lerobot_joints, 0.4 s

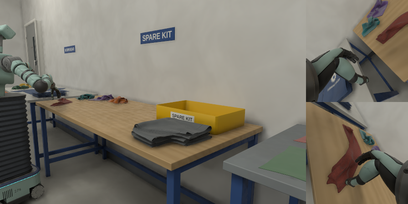R joints 15 59 -28 138 56 -84 64, 376 -209 72, 2 1 -100, 94 35 3, 57, tips 12 5 105, 18 74 106, 3 74 105. L joints 67 81 -64 133 74 -77 90, 444 219 171, 0 0 -100, -99 17 0, 57, tips 13 -5 104, 18 -74 105, 4 -74 105. Torso joints 254. Base. Camera -671 -2087 349, 79 59 -16, 60 -80 0
{"right_j1.pos": 15.0, "right_j2.pos": 58.9, "right_j3.pos": -27.8, "right_j4.pos": 137.9, "right_j5.pos": 56.3, "right_j6.pos": -84.0, "right_j7.pos": 64.2, "right_grip.pos": 71, "right_thumb_x.pos": 12.5, "right_thumb_y.pos": 4.6, "right_thumb_z.pos": 104.6, "right_index_x.pos": 17.7, "right_index_y.pos": 74.3, "right_index_z.pos": 105.7, "right_middle_x.pos": 3.4, "right_middle_y.pos": 74.2, "right_middle_z.pos": 105.2, "left_j1.pos": 66.7, "left_j2.pos": 80.9, "left_j3.pos": -63.9, "left_j4.pos": 133.1, "left_j5.pos": 73.8, "left_j6.pos": -76.5, "left_j7.pos": 89.6, "left_grip.pos": 71, "left_thumb_x.pos": 12.7, "left_thumb_y.pos": -4.6, "left_thumb_z.pos": 104.4, "left_index_x.pos": 17.7, "left_index_y.pos": -74.2, "left_index_z.pos": 105.5, "left_middle_x.pos": 3.5, "left_middle_y.pos": -74.2, "left_middle_z.pos": 105.1, "t1.pos": 253.6, "forward.pos": 0.0, "left.pos": 0.0, "turn_left.pos": 0.0}

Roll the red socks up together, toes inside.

{"right_j1.pos": 14.8, "right_j2.pos": 56.4, "right_j3.pos": -29.7, "right_j4.pos": 134.7, "right_j5.pos": 52.9, "right_j6.pos": -81.9, "right_j7.pos": 62.2, "right_grip.pos": 78, "right_thumb_x.pos": 12.5, "right_thumb_y.pos": 1.6, "right_thumb_z.pos": 104.6, "right_index_x.pos": 17.7, "right_index_y.pos": 77.3, "right_index_z.pos": 105.7, "right_middle_x.pos": 3.4, "right_middle_y.pos": 77.2, "right_middle_z.pos": 105.2, "left_j1.pos": 66.7, "left_j2.pos": 80.9, "left_j3.pos": -63.9, "left_j4.pos": 133.1, "left_j5.pos": 73.8, "left_j6.pos": -76.5, "left_j7.pos": 89.6, "left_grip.pos": 71, "left_thumb_x.pos": 12.2, "left_thumb_y.pos": -4.6, "left_thumb_z.pos": 104.9, "left_index_x.pos": 18.1, "left_index_y.pos": -73.8, "left_index_z.pos": 104.8, "left_middle_x.pos": 3.6, "left_middle_y.pos": -74.3, "left_middle_z.pos": 105.0, "t1.pos": 253.6, "forward.pos": 0.0, "left.pos": 0.0, "turn_left.pos": 0.0}
